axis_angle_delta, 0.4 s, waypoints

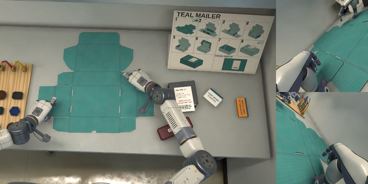R 648 -169 851, 37 26 -89, 53 74 43, 44, tips 15 6 119, 15 86 121, 6 43 74, -10 40 66, -22 39 60. L 496 183 842, 28 -12 -95, -88 35 -30, 27, tips 15 -18 106, 16 -76 107, 6 -44 74, -10 -40 66, -21 -39 60. Base. Camera 104 -216 2201, 34 1 -94, 4 -100 0

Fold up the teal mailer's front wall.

right position: -2.2 4.9 2.7; rotation: -0.46 0.35 0.81 21.7; gripper: 4.8; thumb: 0.0 -0.2 0.4; index: 0.0 0.3 0.2; middle: 0.0 0.0 0.0; ring: 0.0 0.0 0.0; little: 0.0 0.0 0.0
left position: -2.2 -6.8 3.3; rotation: 0.07 0.17 0.98 7.0; gripper: 2.7; thumb: 0.0 0.1 0.0; index: 0.0 0.0 0.0; middle: 0.0 0.0 0.0; ring: 0.0 0.0 0.0; little: 0.0 0.0 0.0
base: 0.0 0.0 0.0
